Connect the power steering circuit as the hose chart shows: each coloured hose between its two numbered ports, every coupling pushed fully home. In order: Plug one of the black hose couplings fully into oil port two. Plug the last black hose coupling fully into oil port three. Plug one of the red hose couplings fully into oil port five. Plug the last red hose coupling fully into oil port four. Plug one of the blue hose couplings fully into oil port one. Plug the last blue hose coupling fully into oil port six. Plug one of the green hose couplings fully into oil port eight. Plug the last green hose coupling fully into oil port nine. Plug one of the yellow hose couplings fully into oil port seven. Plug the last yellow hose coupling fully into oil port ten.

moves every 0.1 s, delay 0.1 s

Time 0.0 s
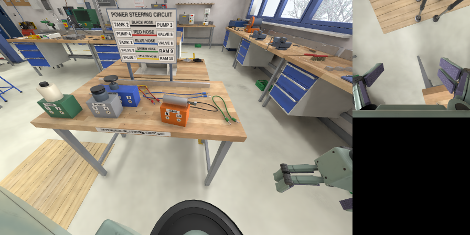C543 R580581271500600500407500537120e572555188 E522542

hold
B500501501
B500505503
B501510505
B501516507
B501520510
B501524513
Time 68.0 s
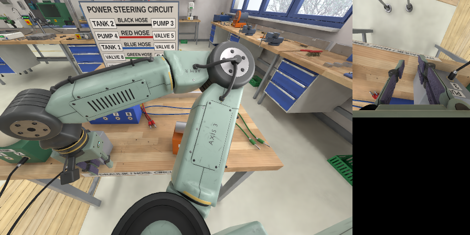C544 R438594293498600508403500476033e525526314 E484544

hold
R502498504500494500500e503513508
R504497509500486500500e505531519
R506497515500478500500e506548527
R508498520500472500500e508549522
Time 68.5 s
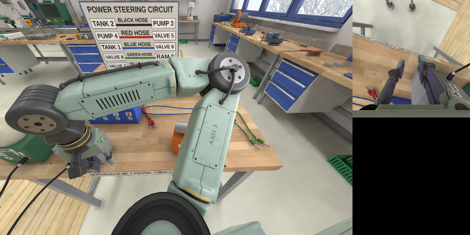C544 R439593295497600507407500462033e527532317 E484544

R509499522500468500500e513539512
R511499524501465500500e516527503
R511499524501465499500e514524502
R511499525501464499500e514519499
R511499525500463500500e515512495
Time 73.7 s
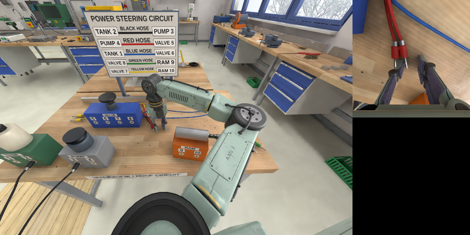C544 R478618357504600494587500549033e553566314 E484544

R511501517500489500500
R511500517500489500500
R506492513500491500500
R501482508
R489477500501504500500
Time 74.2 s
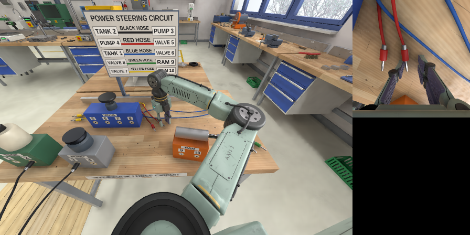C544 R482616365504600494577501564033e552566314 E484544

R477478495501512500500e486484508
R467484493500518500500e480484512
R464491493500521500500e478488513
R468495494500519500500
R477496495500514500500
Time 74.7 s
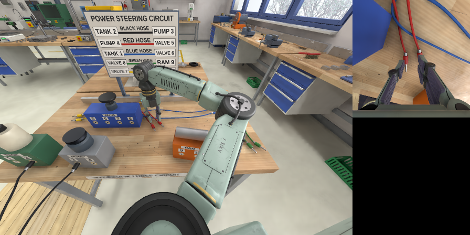C544 R468607362503600494591500541033e544559319 E484544

R487497497500509500500
R494499499
hold
hold
hold
R502504500500495500500
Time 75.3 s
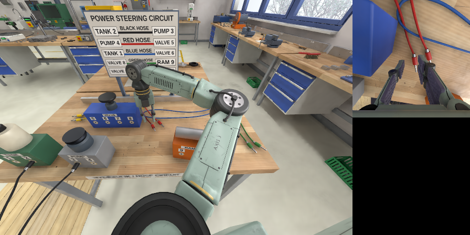C544 R463606361503600493595500530033e540558322 E484544

R504510501500491501500
R504516502500490501500
R503520502500492500500e503509500
R502520501500495500500e502507500
R501518501500498500482
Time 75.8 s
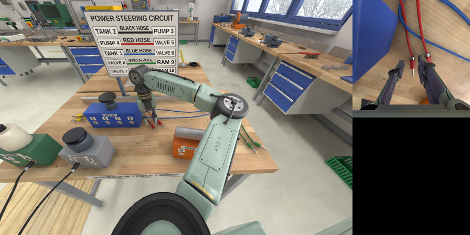C544 R464612362503600494590500543033e541562322 E484544

R500511500500500500500
hold
hold
hold
hold
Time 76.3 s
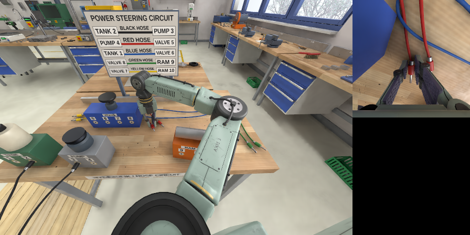C544 R465617362503600494590500544016e542564322 E484544

hold
R500502499
R501503499
R501503499
R501503499500500500492
R500503499499500500492
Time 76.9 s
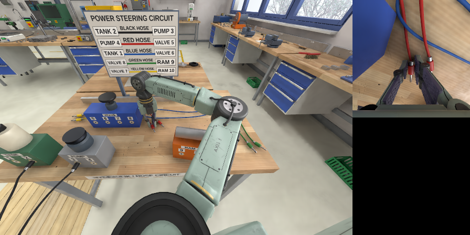C544 R465617362503600494590500544016e542564322 E484544

R500502500499500500492
hold
hold
hold
R500500500
R500490499500501500500
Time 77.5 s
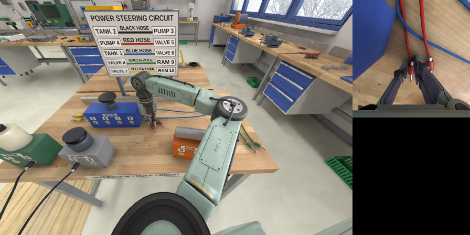C544 R465617362503600493590501544015e542564322 E484544

R500478497500503500500
R498473490500512500500e501482496
R495474483500522500500e501480495
R493478478500528500500e504482493
R493483478500528500500e504484493
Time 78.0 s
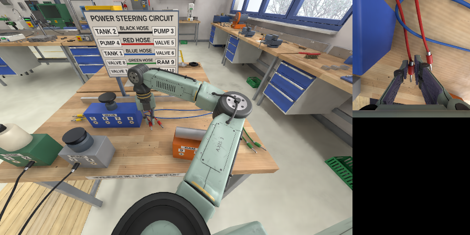C544 R464608358501600494596500527015e542558320 E484544

R495488481500524500500e503487494
R495492484500520500500e503491495
R494495483499522500500e504490494
R493496481499527500500e503487493
R487497483500532500500e498484495
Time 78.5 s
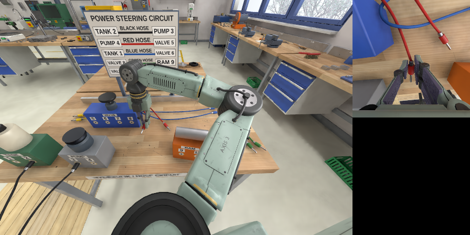C544 R460602347499600494598500483015e544551317 E484544

R480498487500536500500e491485500
R474498493500537500500e485496509
R471498497500537500500e481498512
R470497498500537500500e478499513
R471497498500537500500e477500512
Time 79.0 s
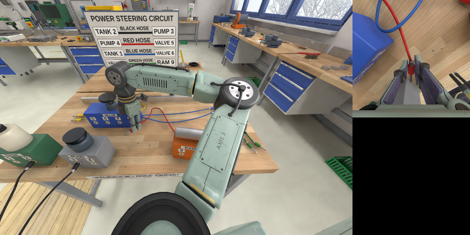C544 R449601341496600496568500426015e538546319 E484544

R470497498501538500500e476503513
R470498498501537500500e475502512
R470498498500537500500e474497510
R470498498500538500500e472500511
R470497498500537500500e472498509
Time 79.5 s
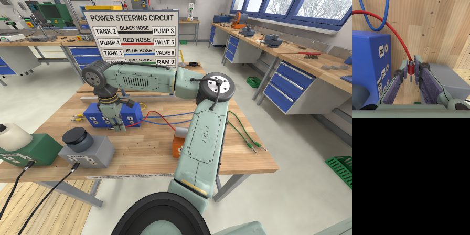C544 R433599340495600499505500400015e525546325 E484544

R471498498500537500500e471500508
R473498498500536500500e472502508
R474498498500533500500
R479498498500526500500
R484499498500521500500e483501503
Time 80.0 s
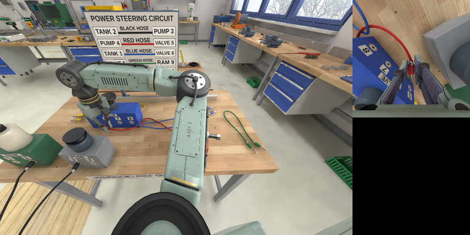C544 R418598339496600502442500418015e510546330 E484544

R484501500500521500500e482508505
R481503501500524500500
R474504500499529500500
R468503500500533500500
R464505500500534500500e463495498
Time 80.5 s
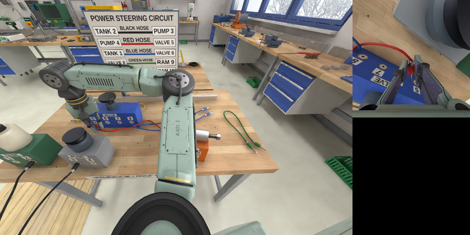C544 R407599339498600503413500451015e499547331 E484544

R466507501500530500500e466497497
R473512501500523501500e474501498
R483518501500515501500e484505500
R493520501500507501500
R498518500
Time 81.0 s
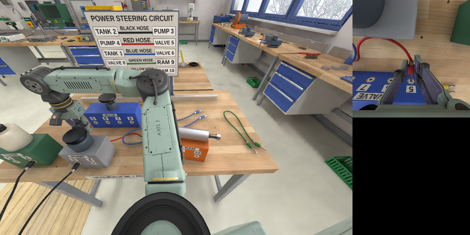C544 R392604340500600503400500497015e482546330 E484544

R500511500
R500504500
R500501500500501500500
hold
hold
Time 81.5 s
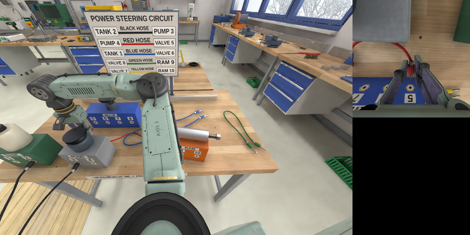C544 R391610340499600503400499499015e482549331 E484544

hold
hold
hold
hold
hold
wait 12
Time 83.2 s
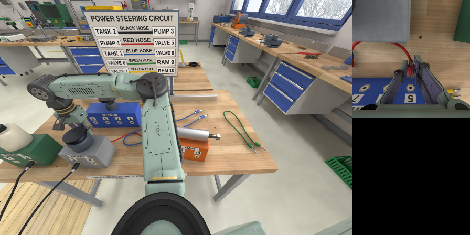C544 R391610340499600503400499500015e482549331 E484544

hold
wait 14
R501500501501500500500
R501499504502500499500
R501497505503500499500
R501497505503499500500
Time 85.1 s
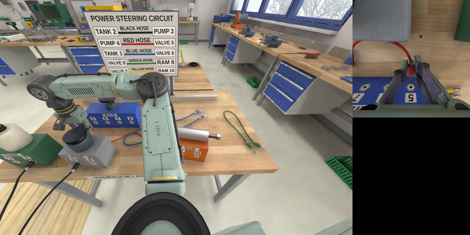C544 R392610340500600504400500499015e482549331 E484544

R501498505502499500500
R500499506501500500500
R500500506
R500501506
R500500506
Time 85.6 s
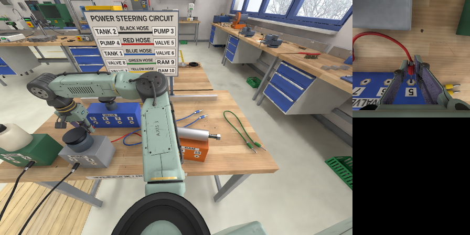C544 R392609343500600508400500499015e482548331 E484544

R500500506
R500501506
R500500506
R500500506
R500500507
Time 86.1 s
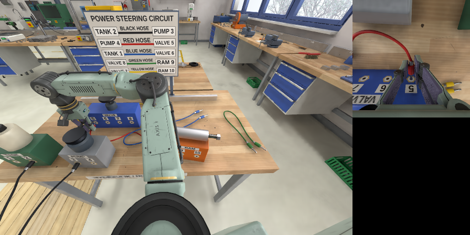C544 R392609346500600507400500499015e482549331 E484544

R500501508
R500501507
R500501508
R500501509e499497499
R500501511
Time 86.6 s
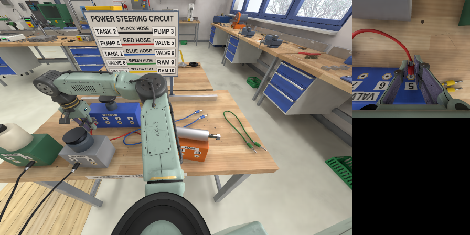C544 R392609349500600506400500499015e481550332 E484544

R500501512
R501501512
R501501511
R501501510
hold
